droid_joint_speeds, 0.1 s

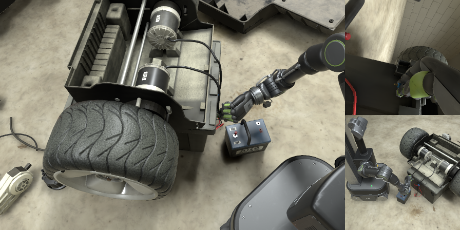R joints 123 25 -1 103 -103 69 -46, 479 -60 250, 74 55 -40, -51 84 21, 0, tips 12 42 113, 21 56 111, 6 50 63, -12 47 57, -26 45 52. Torso joints 122. Camera 172 295 1119, 42 -23 -88, -63 -77 -10

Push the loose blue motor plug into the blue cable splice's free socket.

[-0.01, 0.00, 0.00, -0.02, 0.00, 0.01, 0.01, 1.00, 0.000, 0.000, 0.000, 0.000, 0.000, 0.000, 0.000, 0.000, -0.011, 0.000, 0.000, 0.000, 0.000, 0.000, 0.000, 0.000]
